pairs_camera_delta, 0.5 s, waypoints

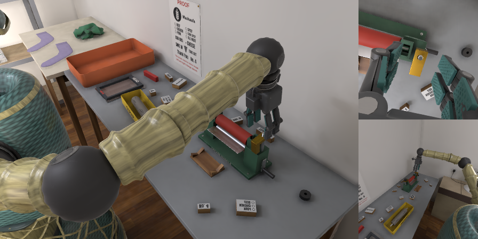R 242 16 811, 18 71 68, 56 49 -66, 57. Camera 722, -6 -79 -61

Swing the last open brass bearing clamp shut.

position x=+2 y=+3 z=-2 rotation rx=-0.1 ry=+0.2 rz=-0.3 grip=-13
